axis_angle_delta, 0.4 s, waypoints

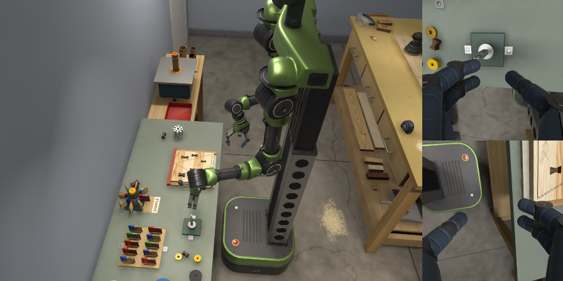R 198 -95 143, 19 19 -96, 98 -3 19, 62, tips 0 -41 146, 12 38 146, -12 38 146. L 387 320 170, 13 15 -98, -9 -98 -16, 30, tips 0 24 145, 12 -23 146, -12 -23 147. Base. Camera 252 1235 1575, 4 -68 -73, -100 -7 1

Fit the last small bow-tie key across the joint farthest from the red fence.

right position: 0.0 0.0 0.0; gripper: 6.2; thumb: 0.0 0.1 -0.1; middle: 0.0 0.0 0.0
left position: 0.8 17.5 -2.0; rotation: 0.92 -0.29 -0.28 10.4; gripper: 3.0; thumb: 0.0 0.0 0.0; index: 0.0 0.0 0.0; middle: 0.0 0.0 0.0
base: 0.0 0.0 0.0
